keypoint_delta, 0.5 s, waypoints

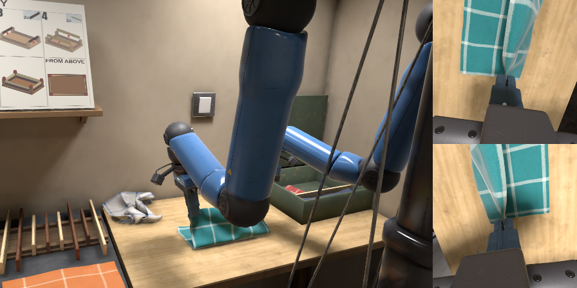R 157 452 1034, -9 99 -12, -46 6 89, 3. L -38 452 938, 21 98 4, 44 -6 -90, 3. Base. Camera 549, 1 26 97, 100 -5 0

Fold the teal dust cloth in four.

R471544555520491465516500471 L473544555517491463514500470 B500500500
